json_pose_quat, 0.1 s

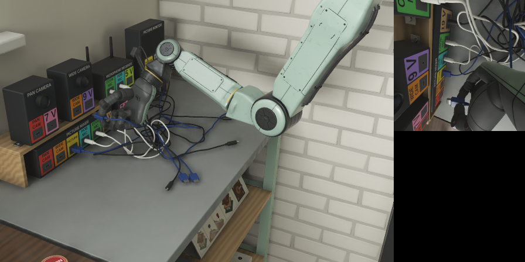R 692 73 135, 45 88 -13, 2 -16 -99, 0, tips 21 42 129, 25 66 132, 8 54 76, -14 52 67. Base. Camera -47 1004 707, 39 -80 -46, -90 -45 2
{"arm": {"position": [0.692, 0.073, 0.135], "rotation": [0.632, -0.739, 0.143, -0.182], "gripper": 0.000, "thumb": [0.021, 0.042, 0.129], "index": [0.025, 0.066, 0.132], "middle": [0.008, 0.054, 0.076], "ring": [-0.014, 0.052, 0.067]}, "base": [0.000, 0.000, 0.000]}

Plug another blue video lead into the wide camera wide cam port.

{"arm": {"position": [0.697, 0.065, 0.143], "rotation": [0.654, -0.710, 0.216, -0.148], "thumb": [0.026, 0.072, 0.109], "index": [0.031, 0.038, 0.110], "middle": [0.008, 0.054, 0.077], "ring": [-0.014, 0.052, 0.068]}}
